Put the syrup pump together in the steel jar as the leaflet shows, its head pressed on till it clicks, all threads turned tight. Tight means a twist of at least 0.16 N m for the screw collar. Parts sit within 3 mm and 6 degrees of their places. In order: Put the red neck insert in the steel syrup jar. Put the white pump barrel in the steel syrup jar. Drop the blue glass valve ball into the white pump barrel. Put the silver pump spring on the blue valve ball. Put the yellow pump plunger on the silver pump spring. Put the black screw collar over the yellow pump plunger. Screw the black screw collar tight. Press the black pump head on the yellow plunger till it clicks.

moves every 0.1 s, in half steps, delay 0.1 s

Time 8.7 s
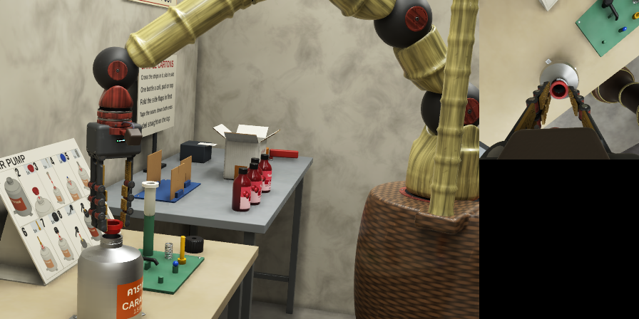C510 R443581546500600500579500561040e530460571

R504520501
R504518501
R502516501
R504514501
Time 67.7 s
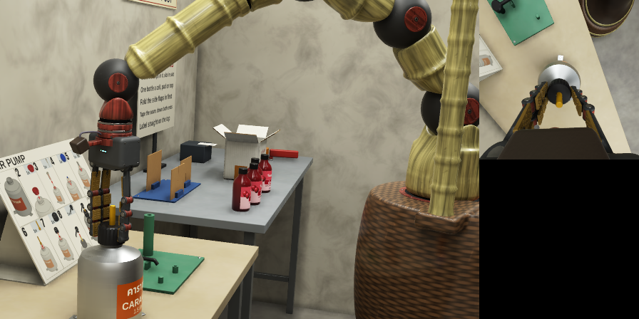C510 R443586547499600500570501429050e529463570

R505500503500538498500
hold
hold
R504500501500498498510
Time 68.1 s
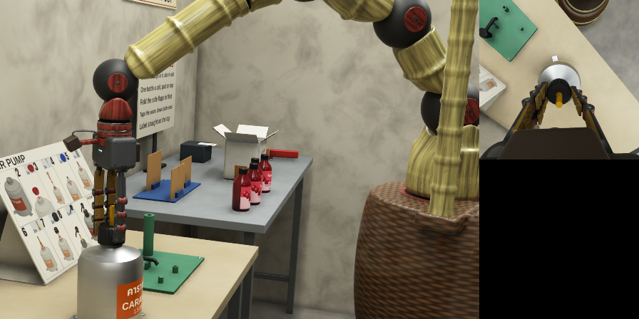C510 R443586547499600500557501418050e529463570

hold
hold
R505500503500500498500
hold
hold
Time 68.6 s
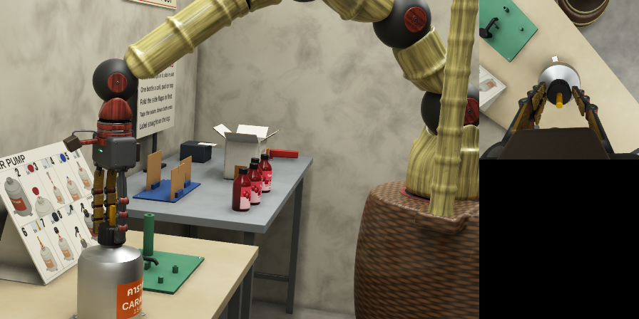C510 R443586547500600500557500418060e529463571

R502500500500496500500
R502500500500474500500
R502500500500444500500
R504500499500414500500
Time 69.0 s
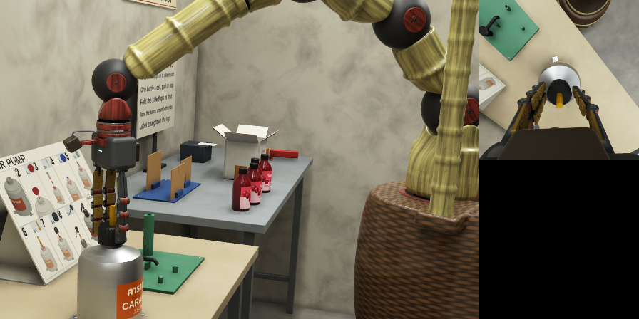C510 R443586547501600500568500426060e529463570

R504500501498394500500
R502500501498384500500
R502500501498380500500
R502500501500380502500
